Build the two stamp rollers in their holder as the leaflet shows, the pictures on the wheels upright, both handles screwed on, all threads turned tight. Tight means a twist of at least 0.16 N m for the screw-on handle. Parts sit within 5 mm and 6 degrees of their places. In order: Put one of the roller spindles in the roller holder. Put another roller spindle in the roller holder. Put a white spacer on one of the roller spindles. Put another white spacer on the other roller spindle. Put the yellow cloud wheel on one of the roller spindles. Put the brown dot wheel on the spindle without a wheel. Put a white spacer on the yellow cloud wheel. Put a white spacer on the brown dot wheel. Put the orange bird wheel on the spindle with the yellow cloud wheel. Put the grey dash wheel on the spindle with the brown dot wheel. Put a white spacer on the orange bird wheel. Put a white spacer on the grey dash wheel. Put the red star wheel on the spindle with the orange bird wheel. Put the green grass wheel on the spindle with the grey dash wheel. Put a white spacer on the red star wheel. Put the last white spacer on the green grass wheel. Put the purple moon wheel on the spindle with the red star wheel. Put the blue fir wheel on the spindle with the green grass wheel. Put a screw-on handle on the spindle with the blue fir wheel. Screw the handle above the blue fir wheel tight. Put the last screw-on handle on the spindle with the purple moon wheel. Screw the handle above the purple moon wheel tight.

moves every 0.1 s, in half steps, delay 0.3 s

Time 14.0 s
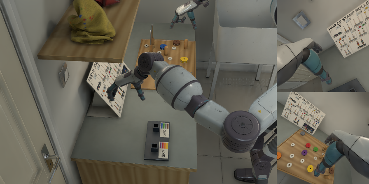C543 R554736651500600500401500512085t521486652i522629653m509555593e678671709 L475741504500600501599500488119t522514652i530370654m506370654e576700412

hold
hold
hold
hold
hold
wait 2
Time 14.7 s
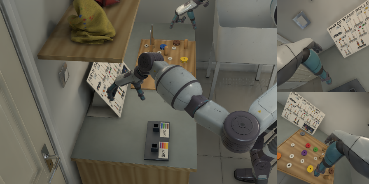C543 R554736651500600500401500512085t521486652i522629653m509555593e678672709 L475741504500600501599500488119t522514652i530370654m506370654e576700412

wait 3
R480510515501508502500t500502501i500490502 L503506475501508502500
R457520531501520502500t500506501i500487502e462482498 L506514446502518506500
R429534549501532502500t500509501i500485501e436464496 L506526406506530508500
R411542561503540503500t500511501i500488500e414452490 L508532384509540511500
R399548570504546505500t500511501i500489500 L509540366509544511500
R398548573505548507500i500490497 L509534366510546513500
R404546570505546507500t499504498i500489491e387456469 L508530373509544511500
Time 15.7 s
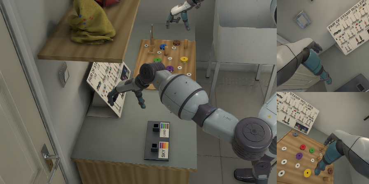C543 R544740658499600500404499527072t522492653i522614654m509555593e672669709 L476744492496600503596505473119t522514652i530370654m506370654e583700404

R409546568504544505500t500506499i502490486 L509532381509540511500
R413540562504540505500t500509500i503491484e392468460 L507528387509538511500
R422544558505538502500t500509498i502491489e395476457 L508540388508538510500
R428534552506534504500t501510493i502491495e406482457 L506542394506536510500
R441520540504526505500t502511485i501490499e425480460 L503554408506530508500
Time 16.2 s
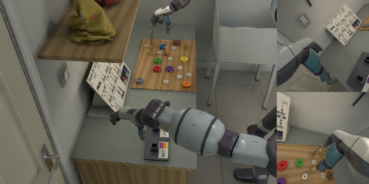C543 R520751676496600503422495562050t521505653i523596643m509555593e645658702 L478752461488598512578517440119t522514652i530370654m506370654e604699386

R464520528503518503500t502511482i500495500e443484467 L505576429505524507500
R483510516t501510487i500496500e468488481 L504572462503514503500
R493504505503504501500t500509493 L502550484
Rt500509498 L499520498
Rt500507499
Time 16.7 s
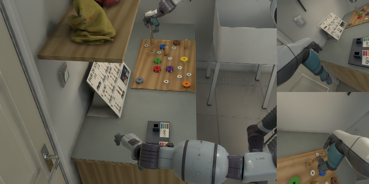C543 R505759686495600506438492578026t524523637i525584635m509555593e624653692 L479767438484596521558526423119t522514652i530370654m506370654e610706384

Rt501498499i501498499m500500499 L502502499
Rt501500499i501494498m500500497
R500500500t501500500i500501500m500499500 L500502500
Rt500503501i499502501m500500501
Rt500501500i500502500m500500501
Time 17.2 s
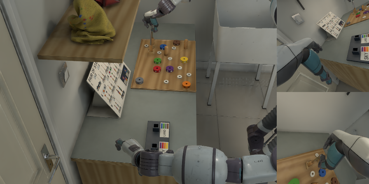C543 R505759686494600507439491579017t524531633i526581635m509555593e622653691 L480772437484597521558526423119t522514652i530370654m506370654e610709385

Rt500504498i501495498m500500497
Rt500502500i500501500m499500500
Rm500500501
hold
Re508518508
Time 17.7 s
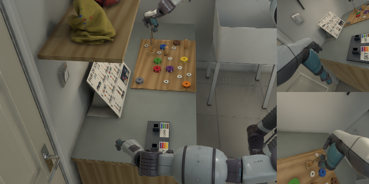C543 R505759686495600507439491579012t525534632i526579634m509554591e623653691 L480772438484597521558526423119t522514652i530370654m506370654e610709385

Re515538515
R501502502e518548518
Re518546516
Re517544515
Re516544513
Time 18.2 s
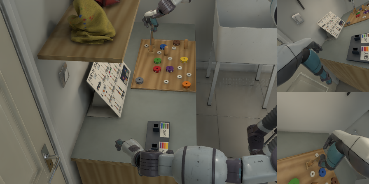C543 R505759686495600507439491579014t525534633i526583635m509554593e624656693 L479772437484597521558526423119t522514652i530370654m506370654e610709385

R499500498e515542511
Re512536508
hold
hold
hold
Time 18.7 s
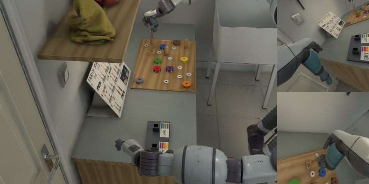C543 R505759686495600507439491579014t525534633i526583635m509554593e628667696 L479772437484597521558526423119t522514652i530370654m506370654e610709385

hold
R504520494e495500498
R509540490e489492494
R508552492e483486490
R500540496e480484489
R501526497e486492493
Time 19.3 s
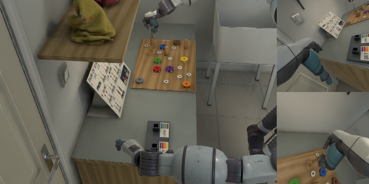C543 R506762686495600507439491579014t525534633i526583635m509554593e628670697 L480772438484597521558526423119t522514652i530370654m506370654e610709385

R502512499e495498498
hold
hold
hold
hold
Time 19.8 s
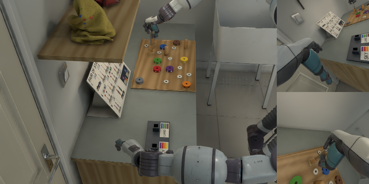C543 R506769685494600507439491579014t525534633i526583635m509554593e625668695 L479772438484597521558526423119t522514652i530370654m506370654e610709385

Re497490497
Re490472491
Re484462487
Re480452482
Re476452480
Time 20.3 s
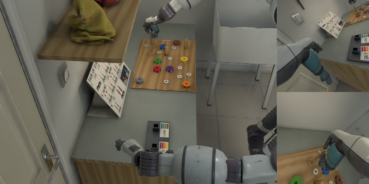C543 R506769685495600507439491579014t525534633i526583635m509554593e624667695 L479772438484597521558526423119t522514652i530370654m506370654e610709385

Re476452478
Re475454476
R501502502e474454474
R501498502e483466481
hold
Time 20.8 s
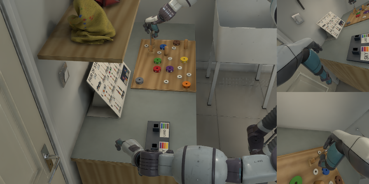C543 R506769685494600507439491579014t525534633i526583635m509554593e619656690 L480772437484597521558526423119t522514652i530370654m506370654e610709386

hold
hold
hold
Rt500501500i500499500
Rt499504500i500496500
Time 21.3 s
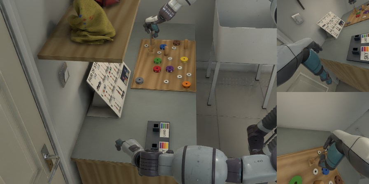C543 R506769685494600507439491579014t525534633i526583635m509554593e616649686 L480772438485597521558526423119t522514652i530370654m506370654e610709386

Ri500495500
R500502500t500504500i501495500
Ri500495500
Ri500495500
Rt500501500i500495500
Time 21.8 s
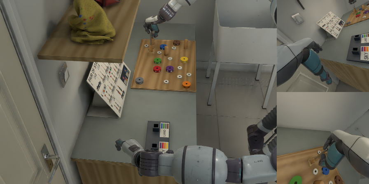C543 R506769685494600507439491579008t524538633i526579635m509554593e616650687 L480772437484597521558526423119t522514652i530370654m506370654e610709386

Rt500503500i501495500
Rt500504500i501495500
Rt500504500i501495500
Rt500504500i500495500
Rt500501499i500499499
